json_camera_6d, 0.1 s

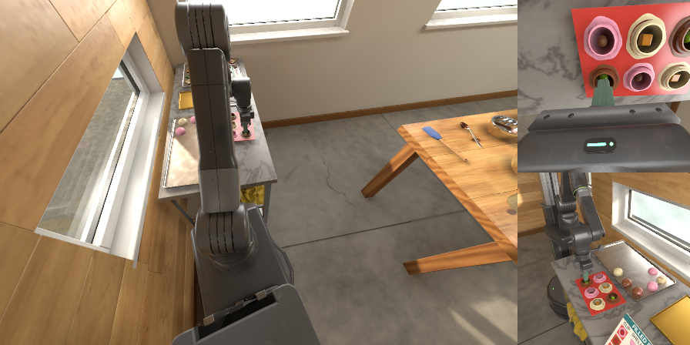R -67 -219 926, 0 56 83, -15 -82 56, 0. Base. Camera 692, 0 -56 -83
{"arm": {"position": [-0.067, -0.219, 0.926], "rotation": [-0.988, 0.123, -0.090, -0.152, -0.816, 0.557], "gripper": 0.000}, "base": [0.000, 0.000, 0.000]}

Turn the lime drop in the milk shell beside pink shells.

{"arm": {"position": [-0.067, -0.215, 0.932], "rotation": [-0.988, 0.123, -0.089, -0.151, -0.816, 0.558], "gripper": 0.000}, "base": [0.000, 0.000, 0.000]}
